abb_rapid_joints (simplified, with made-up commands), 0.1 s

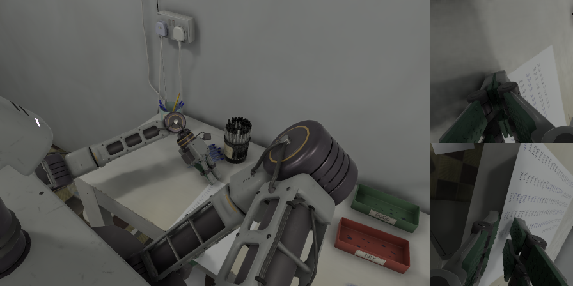R joints 111 -6 -132 135 -139 82 58, 351 19 16, 71 7 -70, 69 9 72, 17. L joints 32 36 -29 87 -94 77 -153, 616 160 18, 8 -73 -68, 7 -68 73, 0. Torso joints 312. Camera 30 -288 770, 61 47 -63, 63 -77 4
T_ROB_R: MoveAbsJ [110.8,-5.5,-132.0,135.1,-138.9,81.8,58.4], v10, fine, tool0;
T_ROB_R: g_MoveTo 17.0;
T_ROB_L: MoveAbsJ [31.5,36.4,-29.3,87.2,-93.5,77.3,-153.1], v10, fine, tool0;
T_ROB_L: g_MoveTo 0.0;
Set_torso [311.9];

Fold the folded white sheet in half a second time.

T_ROB_R: MoveAbsJ [110.7,-5.7,-131.7,135.5,-138.6,82.4,58.6], v30, fine, tool0;
T_ROB_R: g_MoveTo 0.0;
T_ROB_L: MoveAbsJ [31.5,36.4,-29.5,87.1,-93.7,77.3,-153.1], v30, fine, tool0;
